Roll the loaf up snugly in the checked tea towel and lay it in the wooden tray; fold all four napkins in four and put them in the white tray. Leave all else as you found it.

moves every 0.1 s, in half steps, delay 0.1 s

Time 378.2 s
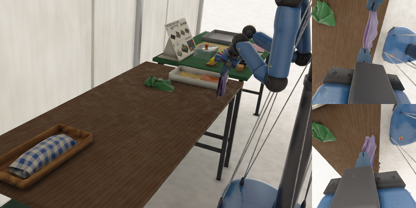C523 R615655759464593502586534461002e710625740 L602655732482590539585534461002e644629641

hold
hold
hold
hold
hold
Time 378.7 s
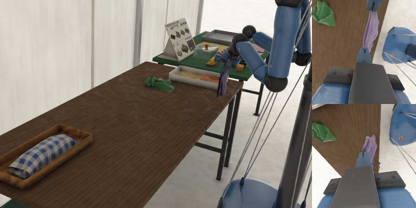C523 R615655759464593502586534461002e710625740 L602655732482590539585534461002e644629641

hold
hold
hold
hold
B500496500
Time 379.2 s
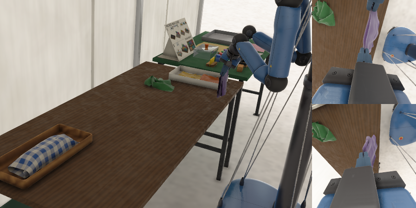C523 R615655759464593502586534461002e710625740 L602655732482590539585534461002e644629641

B500489500
B500480500
R502500506498500501500 B500472500
B500465500
B500460500
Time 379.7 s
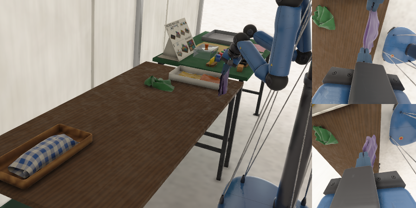C523 R619655770464593502586534461002e714625751 L607655743482590539585534461002e649629652

B499455500
B499452500
R502500499 B500449500
B500447500
B500447500
